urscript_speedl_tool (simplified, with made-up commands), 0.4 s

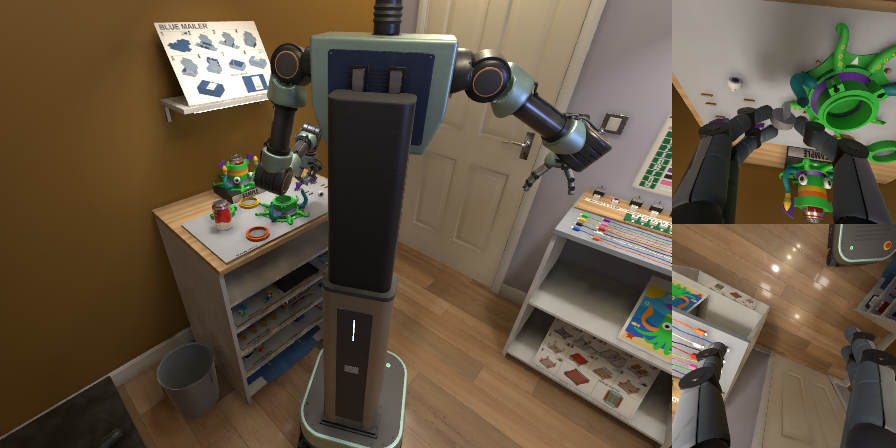R 780 548 1107, 0 100 0, -97 0 25, 126, tips 0 -75 146, 12 74 147, -12 74 147. L -125 621 1320, -16 95 28, -68 10 -73, 19, tips 0 19 145, 12 -20 147, -12 -14 145. Base. Camera 1625, 1 54 84, 100 -1 0

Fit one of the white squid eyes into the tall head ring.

right: speedl(in_tool([0.001, 0.000, 0.000, 0.00, 0.00, 0.00]), a=5)
right: rq_move(0)
right: set_thumb([0.000, 0.000, 0.000])
right: set_index([0.000, 0.000, 0.000])
right: set_middle([0.000, 0.000, 0.000])
left: speedl(in_tool([0.008, 0.038, -0.008, 0.53, 0.07, 1.43]), a=5)
left: rq_move(247)
left: set_thumb([0.000, 0.002, 0.001])
left: set_index([0.000, 0.000, 0.000])
left: set_middle([0.000, -0.003, 0.000])
set_base([0.000, 0.000, 0.000])
